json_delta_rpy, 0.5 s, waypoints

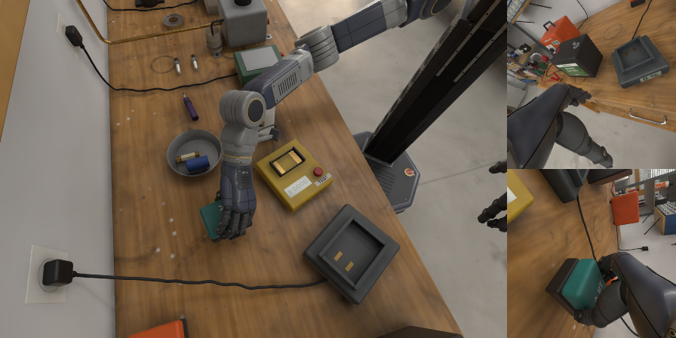R 761 -392 80, 48 -32 -82, 56 83 0, 66, tips 17 7 125, 21 88 125, 4 88 125, -13 88 122, -27 84 109. L 497 55 172, 0 0 -100, -100 0 0, 96, tips 15 12 123, 21 -106 124, 4 -106 125, -13 -107 122, -28 -104 102. Camera 873 -251 627, -39 -23 -89, -49 87 -1

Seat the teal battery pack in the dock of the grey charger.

{"right": {"position": {"x": -28.7, "y": 110.0, "z": 54.1}, "rotation": {"roll": -0.4, "pitch": -0.1, "yaw": 7.2}, "grip": 0.53, "thumb": {"thumb_x": -1.0, "thumb_y": 37.1, "thumb_z": -7.0}, "index": {"index_x": -0.5, "index_y": -21.1, "index_z": -1.9}, "middle": {"middle_x": 0.3, "middle_y": -11.6, "middle_z": -1.8}, "ring": {"ring_x": 0.2, "ring_y": -4.7, "ring_z": 0.0}, "little": {"little_x": 0.0, "little_y": 0.3, "little_z": 0.0}}, "left": {"position": {"x": -0.7, "y": 1.0, "z": 0.3}, "rotation": {"roll": -0.1, "pitch": -0.1, "yaw": 0.0}}}
